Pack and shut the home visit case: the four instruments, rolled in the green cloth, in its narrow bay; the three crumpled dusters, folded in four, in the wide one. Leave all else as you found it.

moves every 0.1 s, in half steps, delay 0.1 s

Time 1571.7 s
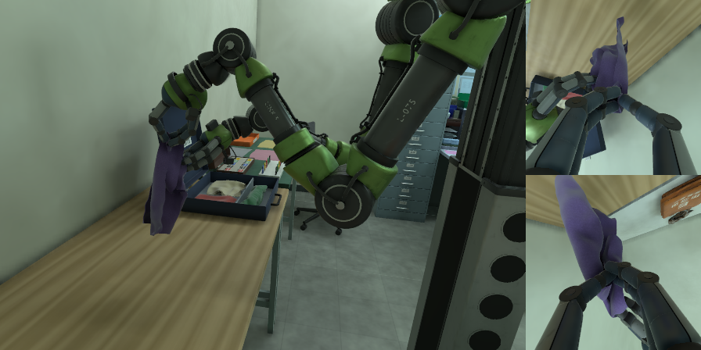C518 R457557440449540424579486440000t500495645i512497645m488505648e580561485 L452540431466588532410479462000t500516643i512501645m488502644e543554393

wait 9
R503500501
R503500503
R504502507
R506502511
R506502513
R507502515
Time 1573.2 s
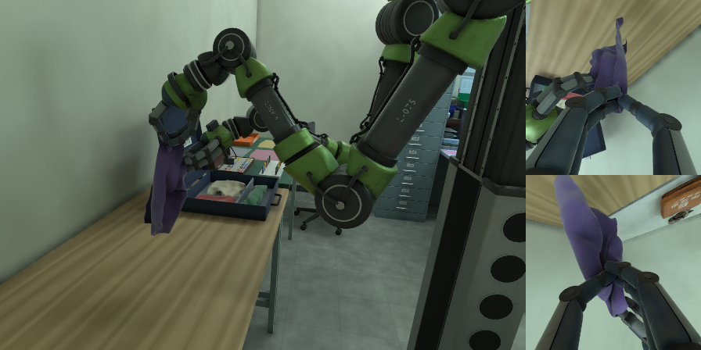C518 R458557441449540424579486440000t500496645i512497645m488505648e581561485 L452540431466588532410479462000t500516643i512501645m488502644e543554393

R507502515
R507502515
R506502513
R506502513
R506502513
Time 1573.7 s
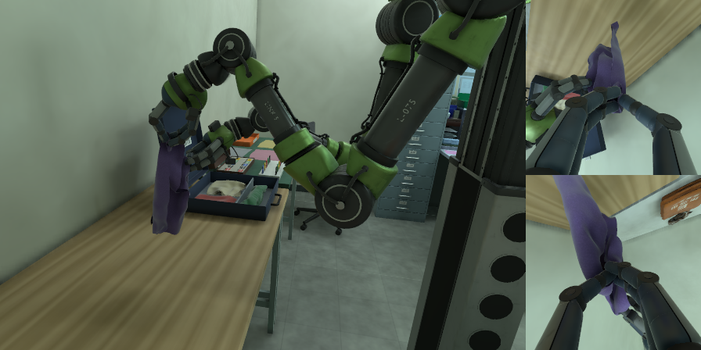C518 R459558444449540424579486440000t500496645i512497645m488505648e582561485 L452540431466588532410479462000t500516643i512501645m488502644e543554393

R507504515
R507504515
R507504515
R506502513
R506502513
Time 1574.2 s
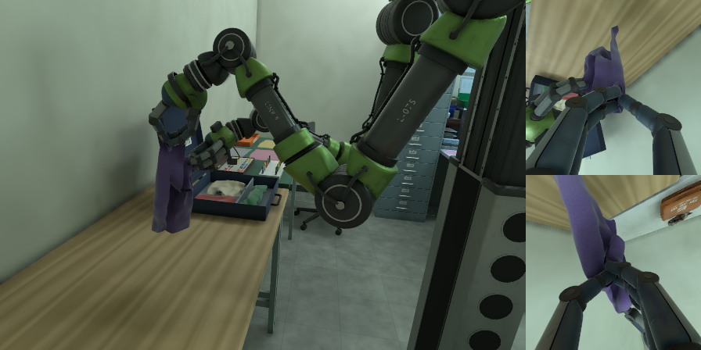C518 R459559447449540424579486440000t500496645i512497645m488505648e584561486 L452540431466588532410479462000t500516643i512501645m488502644e543554393

R506502513
R507502515
R507502515
R506502513
R506504513
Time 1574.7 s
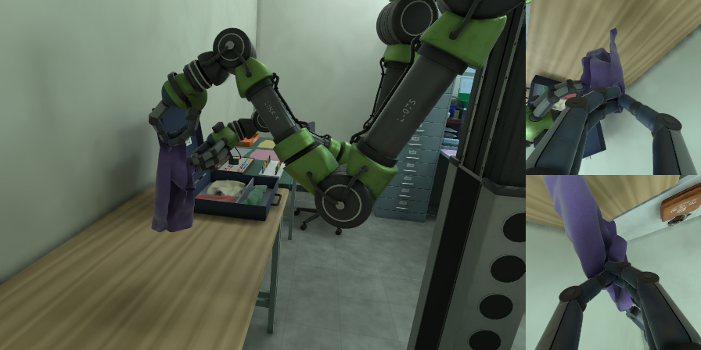C518 R460560450449540424579486440000t500496645i512497645m488505648e585561486 L452540431466588532410479462000t500516643i512501645m488502644e543554393

R504504513
R505504515
R507502515
R507504515
R506502513
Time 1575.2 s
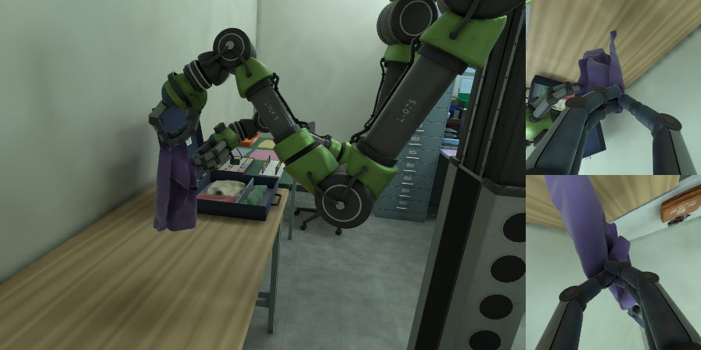C518 R461561453449540424579486440000t500496645i512497645m488505648e586561486 L452540431466588532410479462000t500516643i512501645m488502644e543554393

R506504513
R506502513
R507504515
R507502515
R506502513
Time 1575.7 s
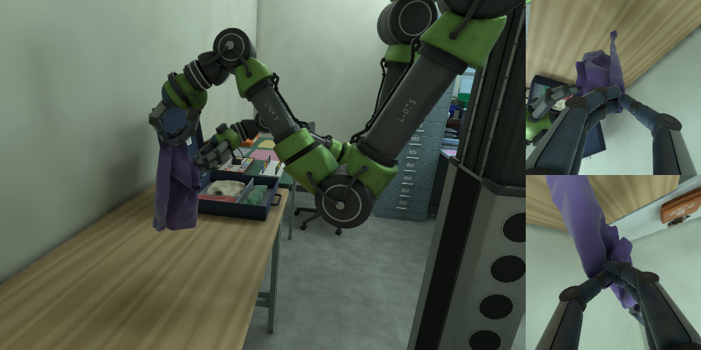C518 R462562456449540424579486440000t500496645i512497645m488505648e587561487 L452540431466588532410479462000t500516643i512501645m488502644e543554393

R506502513
R506504513
R507504515
R506504513
R506502513
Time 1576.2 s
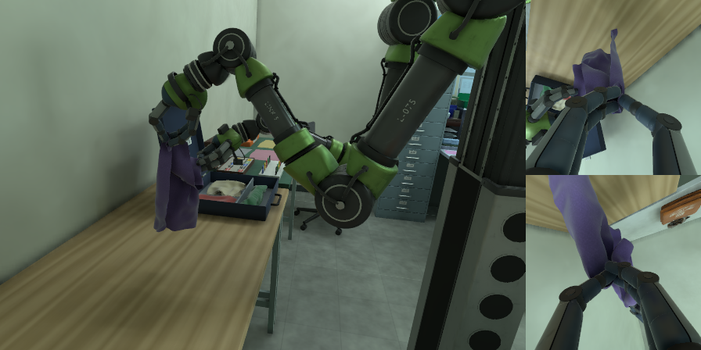C518 R463562458449540424579486440000t500496645i512497645m488505648e588561487 L452540431466588532410479462000t500516643i512501645m488502644e543554393

R506502513
R506502511
hold
hold
hold
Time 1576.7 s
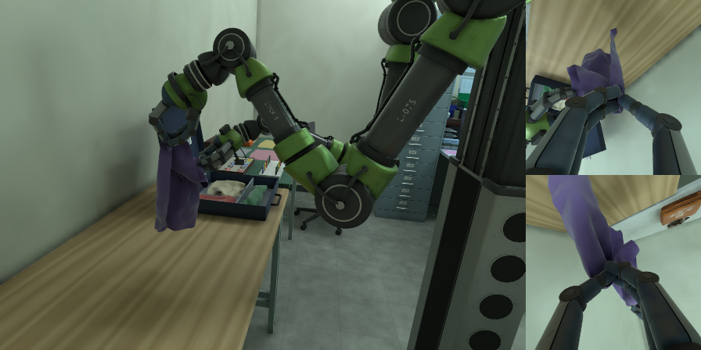C518 R463563461449540424579486440000t500496645i512497645m488505648e589561487 L452540431466588532410479462000t500516643i512501645m488502644e543554393

hold
hold
hold
hold
hold
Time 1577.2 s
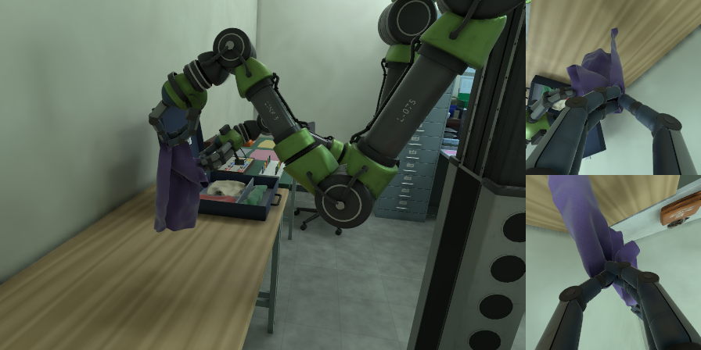C518 R463563461449540424579486440000t500496645i512497645m488505648e589561487 L452540431466588532410479462000t500516643i512501645m488502644e543554393

hold
hold
R502498499
hold
hold
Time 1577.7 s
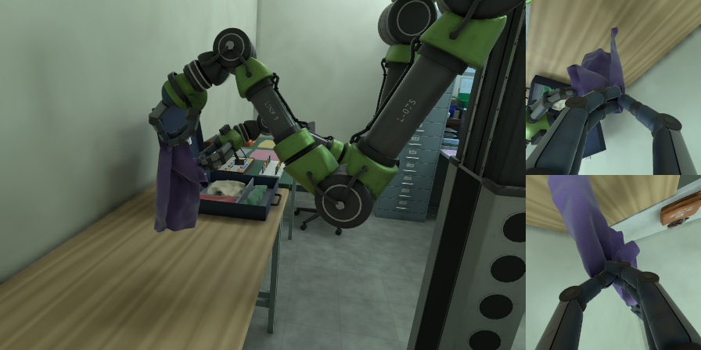C518 R463563461449540424579486440000t500496645i512497645m488505648e589561487 L452540431466588532410479462000t500516643i512501645m488502644e543554393

hold
hold
hold
hold
hold
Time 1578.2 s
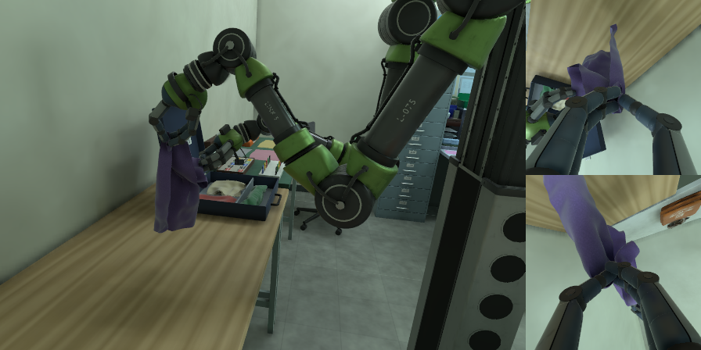C518 R463563461449540424579486440000t500496645i512497645m488505648e589561487 L452540431466588532410479462000t500516643i512501645m488502644e543554393

hold
hold
hold
hold
hold
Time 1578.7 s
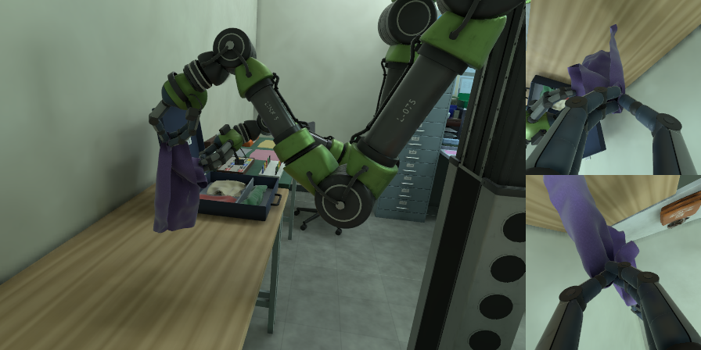C518 R463563461449540424579486440000t500496645i512497645m488505648e589561487 L452540431466588532410479462000t500516643i512501645m488502644e543554393

hold
hold
hold
hold
hold
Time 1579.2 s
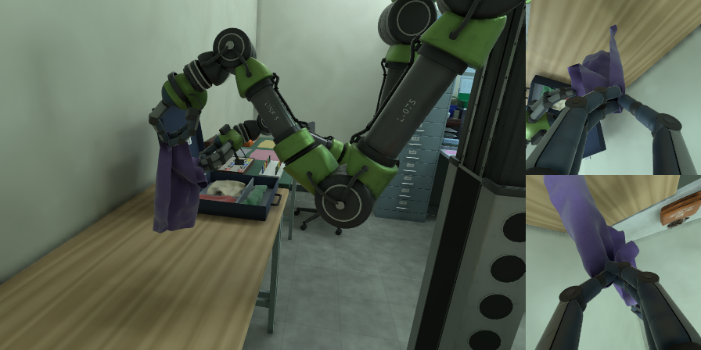C518 R463563461449540424579486440000t500496645i512497645m488505648e589561487 L452540431466588532410479462000t500516643i512501645m488502644e543554393

hold
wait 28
Rt500527482i500482488m500473485
Rt500512491i500496495m500487492
Rt500489499i500516500m500510498
Rt500478501i500528502m500523499
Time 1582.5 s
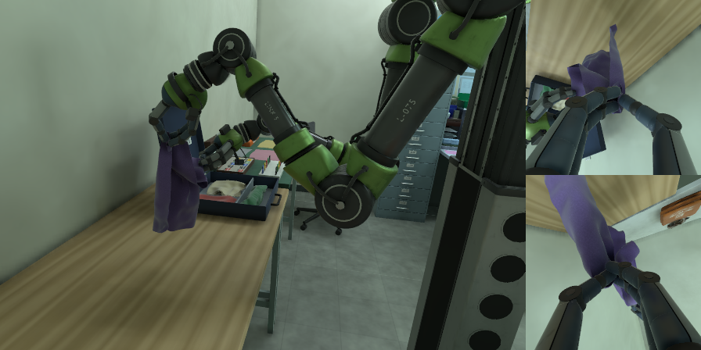C518 R463563461449540424579486440000t500495644i512499645m488505647e589561487 L452540431466588532410479462000t500516643i512501645m488502644e543554393

Rt500473502i500526502m500524499
Rt500480502i500520502m500519500
Rt500491501m500508500
Rt500499500m500502500
Ri500502500
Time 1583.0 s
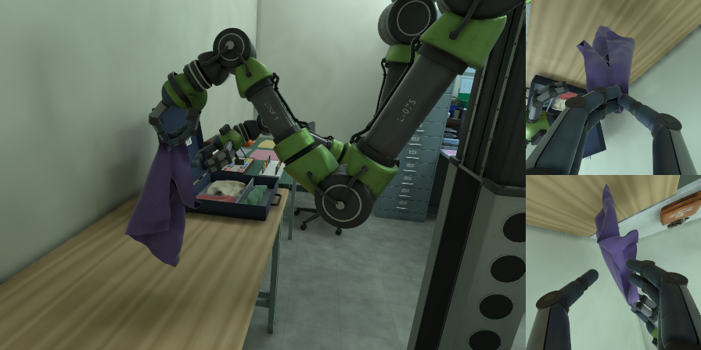C518 R463563461449540424579486440040t500470645i512527647m488529646e589561487 L452540431466588532410479462000t500516643i512501645m488502644e543554393

hold
hold
hold
hold
hold
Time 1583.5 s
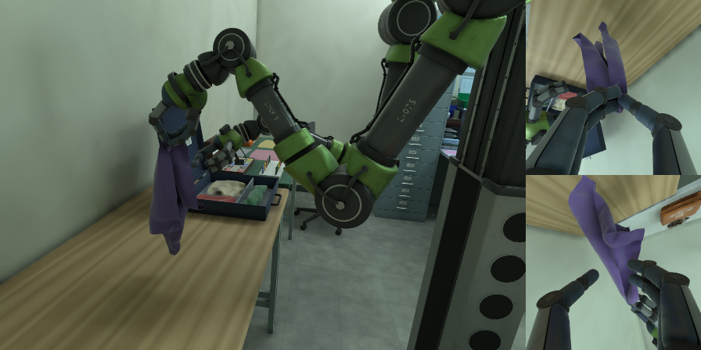C518 R463563461449540424579486440040t500471645i512528647m488528646e589561487 L452540431466588532410479462000t500516643i512501645m488502644e543554393

hold
hold
hold
R504498501
R509498503 L502496499
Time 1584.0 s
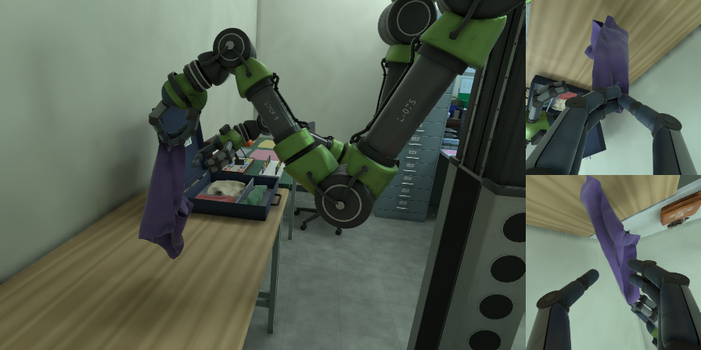C518 R463563461449540424579486440040t500471645i512528647m488528646e589561487 L452540431466588532410479462000t500516643i512501645m488502644e543554393

R518496509 L502492499
R524494516 L502488499
R529496520 L504484499
R533498523 L504482499
R533506519 L504482499
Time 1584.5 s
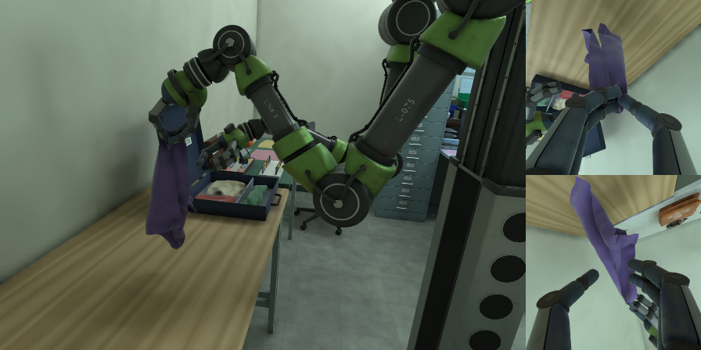C518 R468563464449540424579486440040t500471645i512528647m488528646e593561486 L452538431466588532410479462000t500516643i512501645m488502644e541554394

R528516516 L502482499
R522526510 L502482499
R517536507 L502482499
R514542504 L502482499
R511546503 L502482499
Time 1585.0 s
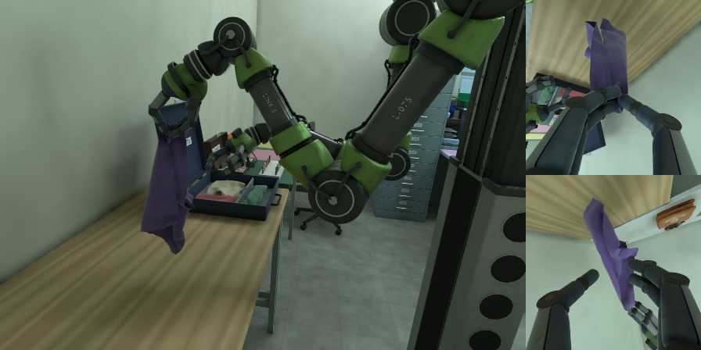C518 R472567466449540424579486440040t500471645i512528647m488528646e597561486 L452535431466588532410479462000t500516643i512501645m488502644e540553394

R511548503 L502480499
R511546501 L502480499
R513546502 L501482497
R513546500 L501482497
R513548502 L501482497
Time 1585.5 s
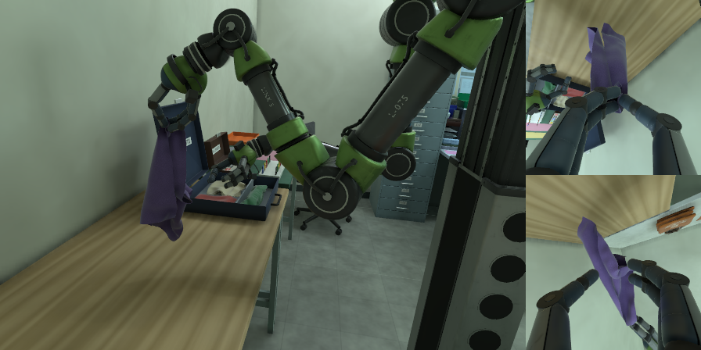C518 R474577467449540424579486440040t500471645i512528647m488528646e600561485 L452531431466588532410479462000t500516643i512501645m488502644e537552396

R511546501 L504480499
R511542503 L504482499
R509536501 L504484499
R509528501 L502488499
R506520500 L502490499
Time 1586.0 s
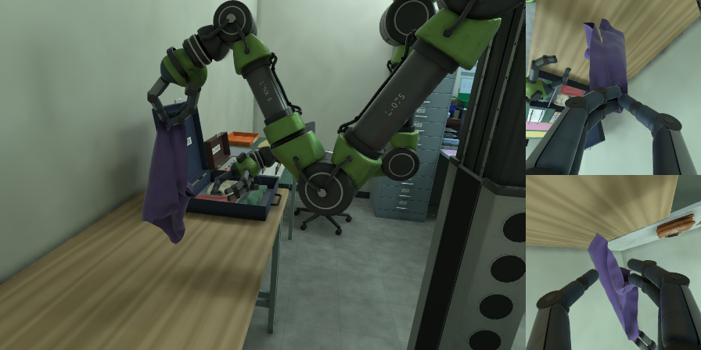C518 R475586468449540424579486440040t500471645i512528647m488528646e603561485 L452528431466588532410479462000t500516643i512501645m488502644e535550397

L502494499
hold
hold
hold
hold
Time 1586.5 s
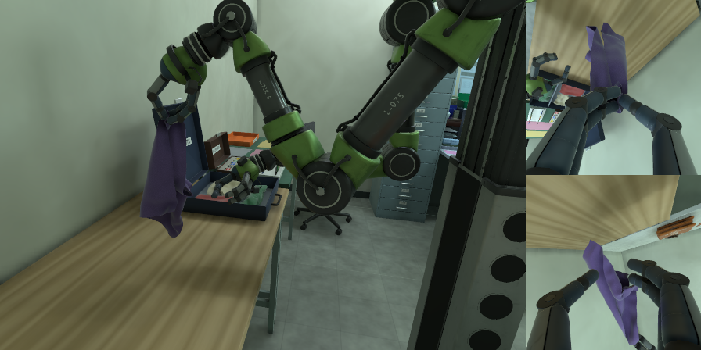C518 R476588468449540424579486440040t500471645i512528647m488528646e603561485 L452527431466588532410479462000t500516643i512501645m488502644e534550397

hold
hold
hold
hold
hold
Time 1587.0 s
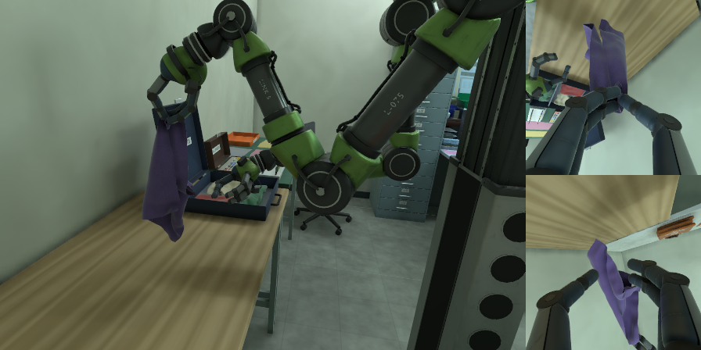C518 R476588468449540424579486440040t500471645i512528647m488528646e603561485 L452527431466588532410479462000t500516643i512501645m488502644e534550397

hold
hold
hold
hold
hold
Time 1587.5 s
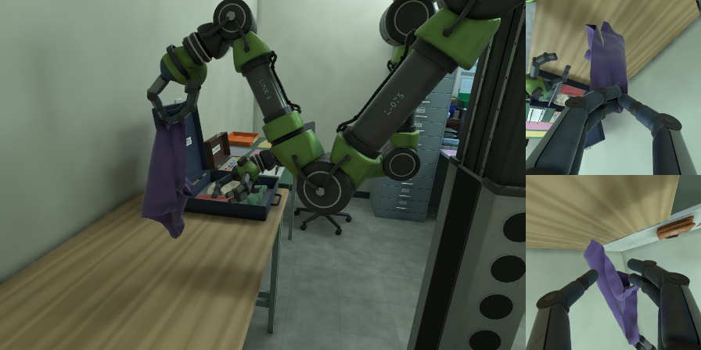C518 R476588468449540424579486440040t500471645i512528647m488528646e603561485 L452527431466588532410479462000t500516643i512501645m488502644e534550397

hold
hold
hold
hold
hold
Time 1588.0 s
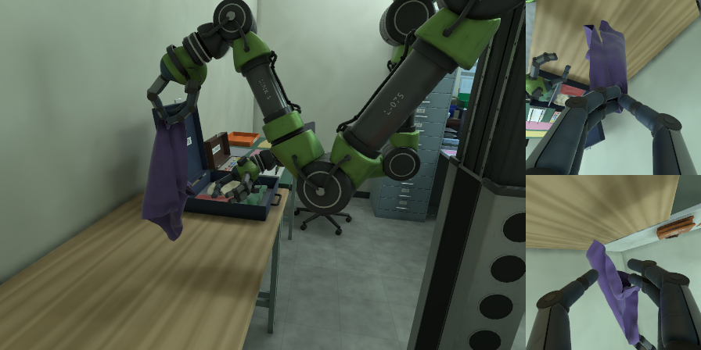C518 R476588468449540424579486440040t500471645i512528647m488528646e603561485 L452527431466588532410479462000t500516643i512501645m488502644e534550397

L502456499
L502412499
L502372499
L502384499
L502500499
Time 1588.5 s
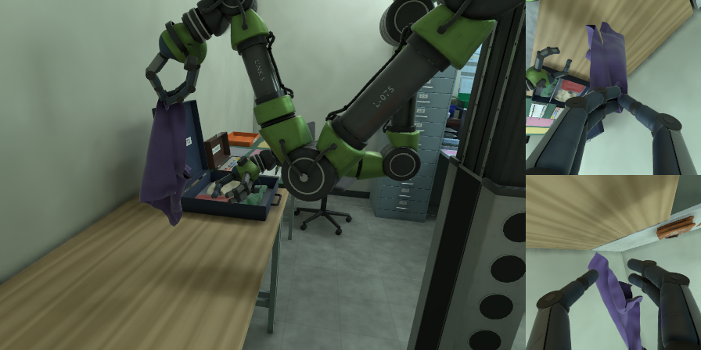C518 R476588468449540424579486440040t500471645i512528647m488528646e603561485 L452514431466588532410479462000t500516643i512501645m488502644e527545400

L502636499
L505692496
L507564496
L505388496
L502342499
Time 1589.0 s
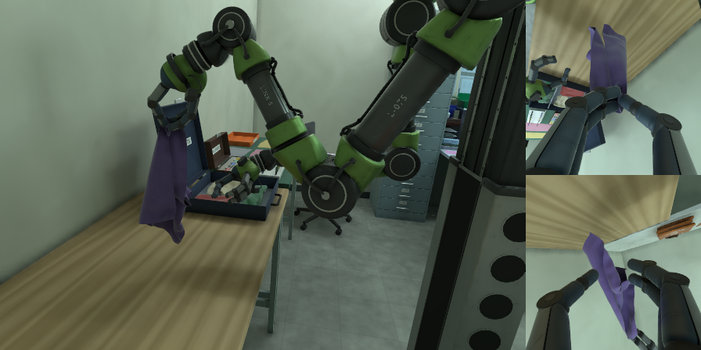C518 R476587467449540424579486440040t500471645i512528647m488528646e603561485 L452529430466588532410479462000t500516643i512501645m488502644e537551396

L501474502
L503646501
L506640498
L509490495
L505368496
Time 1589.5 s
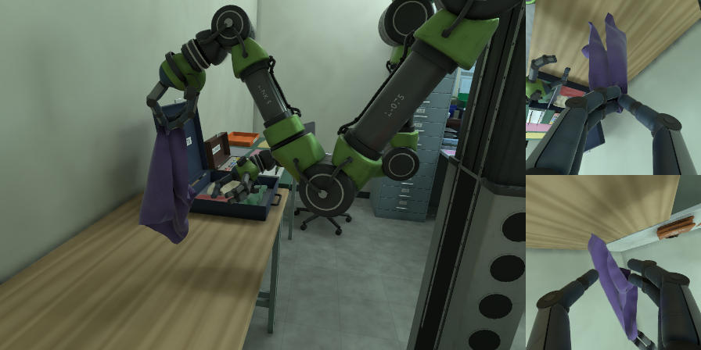C518 R476588468449540424579486440040t500471645i512528647m488528646e603561485 L451531431466589532410479462000t500516643i512501645m488502644e536551396

L502424499
L501536502
L504584501
hold
L507518496
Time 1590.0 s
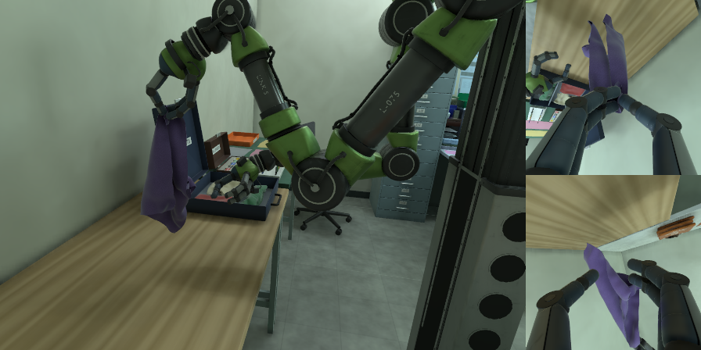C518 R476588468449540424579486440040t500471645i512528647m488528646e603561485 L451526431466589532410479462000t500516643i512501645m488502644e532549398

hold
hold
hold
hold
hold
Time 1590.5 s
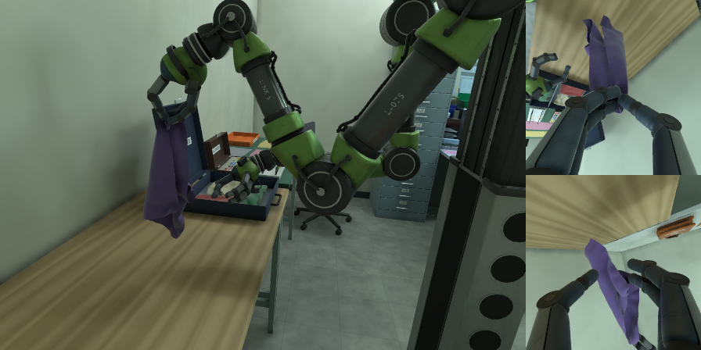C518 R476588468449540424579486440040t500471645i512528647m488528646e603561485 L452528431466588532410479462000t500516643i512501645m488502644e534550397

hold
hold
hold
L502498499
hold
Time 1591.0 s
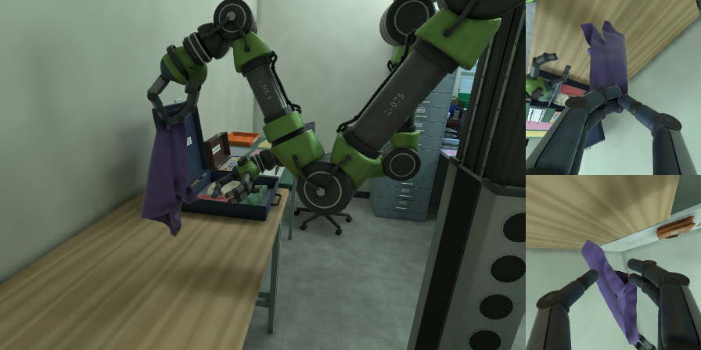C518 R476588468449540424579486440040t500471645i512528647m488528646e603561485 L452527430466588532410479462000t500516643i512501645m488502644e534550397

hold
hold
hold
hold
hold
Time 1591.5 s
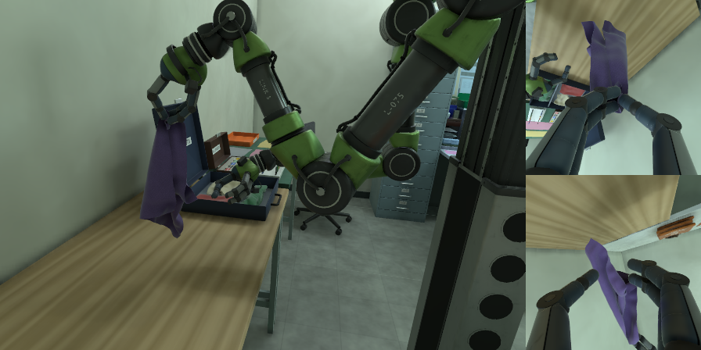C518 R476588468449540424579486440040t500471645i512528647m488528646e603561485 L452527431466588532410479462000t500516643i512501645m488502644e534550397

hold
hold
hold
hold
hold
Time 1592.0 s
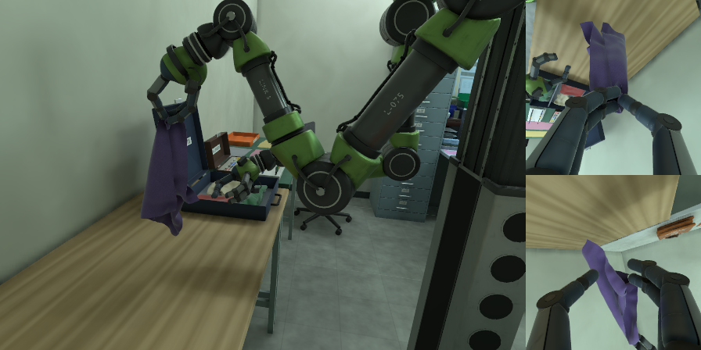C518 R476588468449540424579486440040t500471645i512528647m488528646e603561485 L452527431466588532410479462000t500516643i512501645m488502644e534550397

hold
hold
hold
hold
hold
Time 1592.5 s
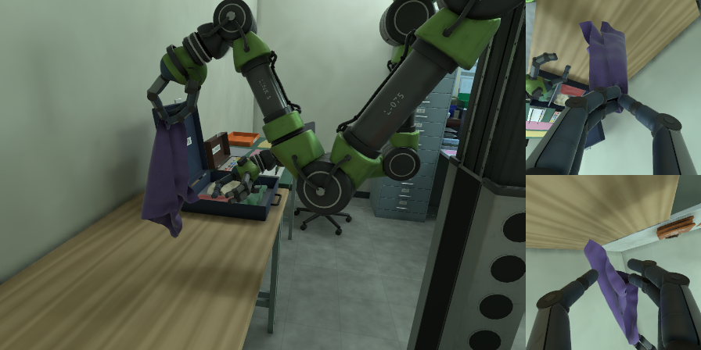C518 R476588468449540424579486440040t500471645i512528647m488528646e603561485 L452527431466588532410479462000t500516643i512501645m488502644e534550397

hold
hold
hold
hold
hold
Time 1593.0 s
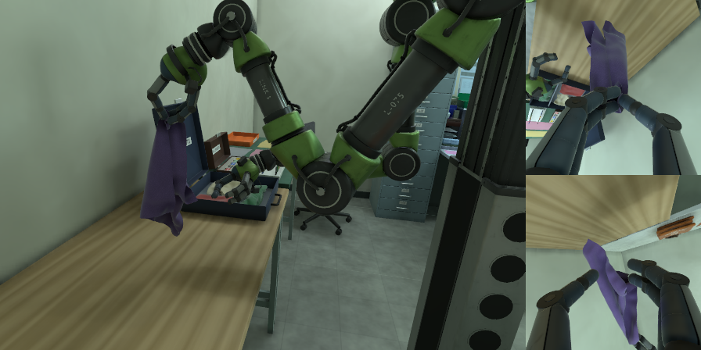C518 R476588468449540424579486440040t500471645i512528647m488528646e603561485 L452527431466588532410479462000t500516643i512501645m488502644e534550397

hold
hold
hold
hold
hold
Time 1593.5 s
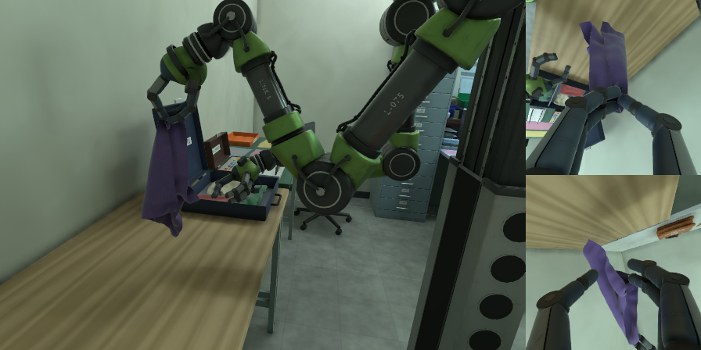C518 R476588468449540424579486440040t500471645i512528647m488528646e603561485 L452527431466588532410479462000t500516643i512501645m488502644e534550397

hold
hold
hold
hold
hold
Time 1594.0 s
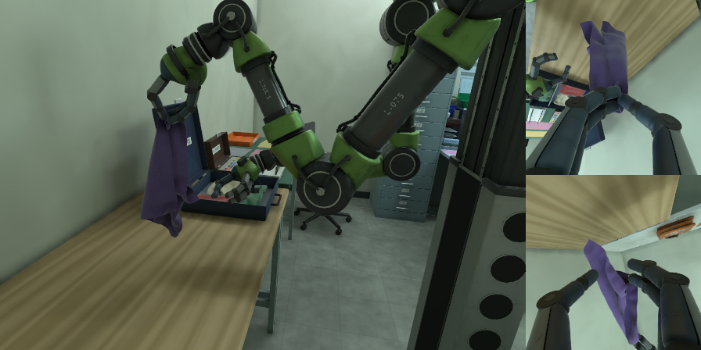C518 R476588468449540424579486440040t500471645i512528647m488528646e603561485 L452527431466588532410479462000t500516643i512501645m488502644e534550397

hold
hold
hold
hold
hold
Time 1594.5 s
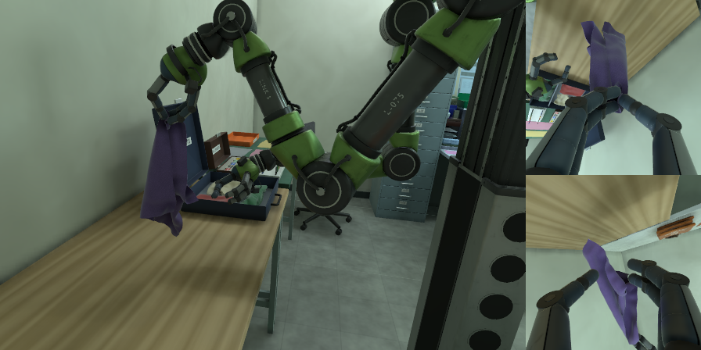C518 R476588468449540424579486440040t500471645i512528647m488528646e603561485 L452527431466588532410479462000t500516643i512501645m488502644e534550397

R503498497503502501500t500503500i500497500m500497500
R504496492504506501500t500504500i500496500m500496500
R507492483508512504500t500501500i500499500m500500501
R509488474512518505500t500507498i500494498m500495499
R511484467514524506500t500501500i500499500m500498500
R511480463517528507500t500506499i500495499m500495499
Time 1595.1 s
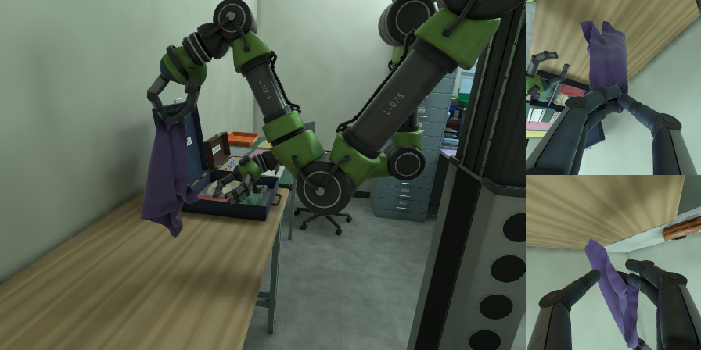C518 R476587465444543430575490434032t500476645i512524646m488525646e606560485 L452527431466588532410479462000t500516643i512501645m488502644e534550397

R512478458518530509500t500498501i500502501m500501501
R514478458520530510500i500501501m500500501
R512476458520530510500
R511476461520532510500
R510476459518532511500
